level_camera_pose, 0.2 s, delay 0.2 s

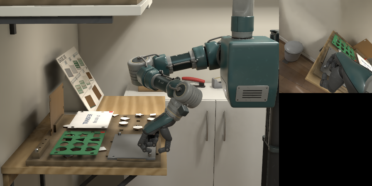R 45 536 1433, -1 100 -1, -100 -1 4, 10, tips 17 29 107, 18 64 107, 6 44 73, -10 42 63, -22 40 56. Base. Camera 571, 0 23 97, 100 1 0
R511634608499600499400499504010t500500500i500500500m500500500r500500500l500500500 B500500500

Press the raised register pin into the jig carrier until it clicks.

R511637608500600500400500504011i499501502m501500502r500499503l501500503
